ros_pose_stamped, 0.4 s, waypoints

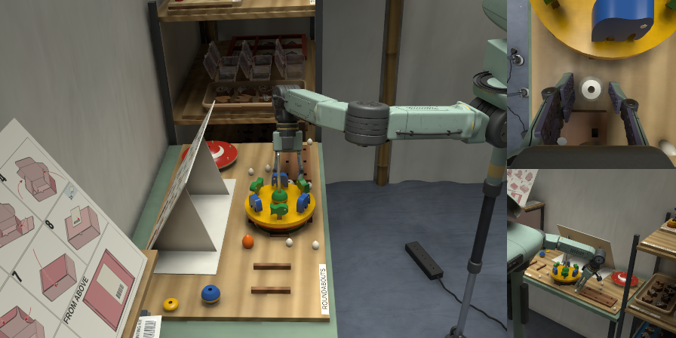R 723 -169 41, 8 40 -91, 98 -18 0, 50. Base. Camera 935 1151 916, -7 -85 -53, -99 12 -6
pose: {position: {x: 0.7232, y: -0.1688, z: 0.0410}, orientation: {x: -0.751, y: -0.627, z: -0.161, w: 0.132}}
gripper: {position: 0.0499}
base: {forward: 0.0000, left: 0.0000, turn_left: 0.000}

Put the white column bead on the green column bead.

pose: {position: {x: 0.7232, y: -0.1689, z: 0.0411}, orientation: {x: -0.751, y: -0.627, z: -0.160, w: 0.131}}
gripper: {position: 0.0279}
base: {forward: 0.0000, left: 0.0001, turn_left: 0.000}
